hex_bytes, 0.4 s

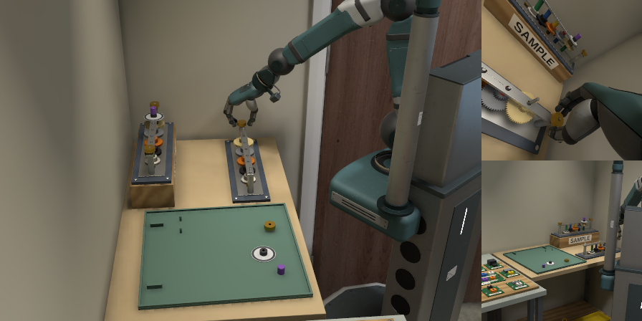R 5 752 1559, 3 98 21, -99 0 15, 31, tips 15 24 124, 24 69 126, 6 70 125. Base. Camera 1641, 0 49 87, 100 0 0

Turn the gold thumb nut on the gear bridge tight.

81A7F98055982AB31FB2F7FE8267FF8007DA8007FA7E0800800800800
